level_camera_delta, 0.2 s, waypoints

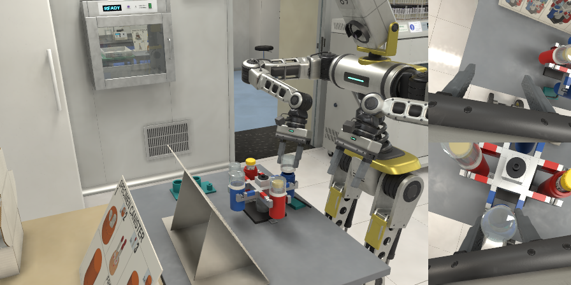R 232 553 1217, -22 93 -28, -78 0 62, 50. L 339 489 972, -38 91 -18, -44 -1 90, 80. Base. Camera 722, -1 36 93, 100 3 0

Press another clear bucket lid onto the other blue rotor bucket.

R500504498500500500489 L500500500
